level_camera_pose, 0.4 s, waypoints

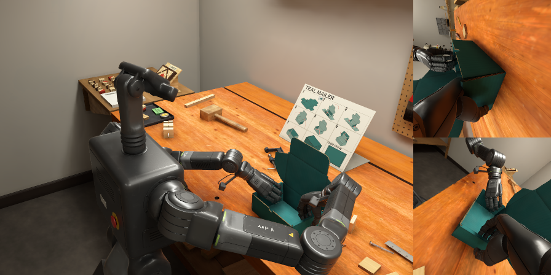R 344 854 1021, 0 100 0, -49 0 87, 27, tips 15 26 124, 21 68 125, 4 68 126, -12 68 122, -27 70 109. L 256 900 1228, 59 67 44, -52 -10 85, 17, tips 15 -38 124, 21 -72 125, 4 -69 125, -13 -64 122, -27 -58 110. Base. Camera 934, 0 46 89, 100 0 0
R586713505500600500451500587027t500500500i500500500m500500500r500500500l500500500 L564725557559567544448490585017t500500500i500500500m500500500r500500500l500500500 B500500500

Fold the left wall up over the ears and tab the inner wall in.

R587714504500600499452500587012i499495499m500494498r500496499 L563725559557566549451480585000t504467482i499522494m501513495r500503498l500494499
